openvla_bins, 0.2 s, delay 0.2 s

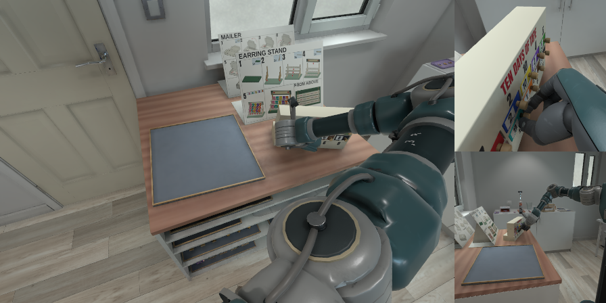R 287 -53 766, 5 3 100, 100 5 -5, 0, tips 15 35 124, 16 55 125, 6 45 63, -10 42 56, -22 41 51. Base. Head -50 48. Camera 1422, 0 -67 -74

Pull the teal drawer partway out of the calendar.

127 130 126 128 128 128 0 128 128 128 128 128 128 128 128 128 128 128 128 128 128 128 128 128 128 128 128
